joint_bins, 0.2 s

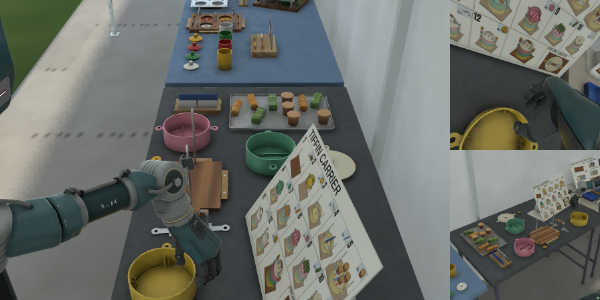R joints 77 38 -96 96 57 -70 71, 554 -97 92, -28 1 -96, 96 -10 -28, 31, tips 15 23 124, 21 69 126, 4 70 125, -12 69 122, -28 72 109. Torso joints 773. Base. Camera 777 -763 867, -18 80 -58, 98 21 -1

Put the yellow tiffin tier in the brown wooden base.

128 128 128 127 128 129 128 77 128 128 128 128 128 128 128 128 128 128 128 128 128 128 128 128 128 128 128
